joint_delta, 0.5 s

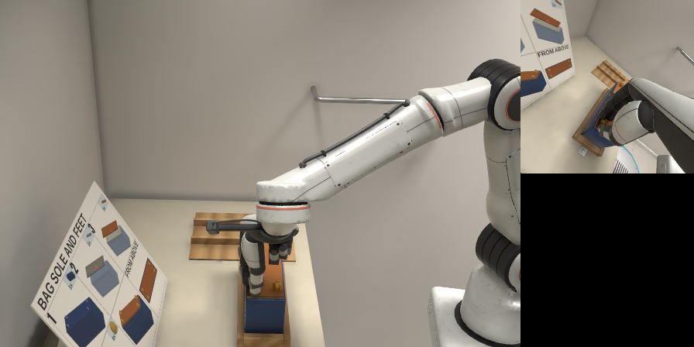R joints -27 13 104 -64 88 89, 567 103 141, 1 0 -100, 28 -96 0, 14, tips 21 50 176, 34 82 178, 9 88 178, -14 57 90, -30 56 81. Torso joints 435. Base. Camera 431 1058 862, 12 -89 -45, -99 -16 4

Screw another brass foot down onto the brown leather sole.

R544359674556128293495t500498500i500492500m500493500r499500504l500500504 B500500500
